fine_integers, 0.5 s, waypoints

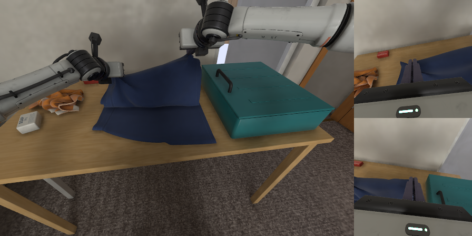R 725 -222 1004, 87 -8 -48, -9 -100 -1, 4. L 794 82 913, 87 -15 -47, -17 -99 1, 3. Base. Head -14 41. Camera 152 -21 1179, 73 -19 -66, -25 -97 0
72489,-22239,100376,26685,-1305,15783,356,79353,8178,91264,26103,-2133,15603,320,0,0,0,-2505,7197

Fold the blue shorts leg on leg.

78143,-22956,100575,26603,-1280,15894,94,82842,7796,91655,26192,-1910,15657,0,-3,0,0,-2503,7196
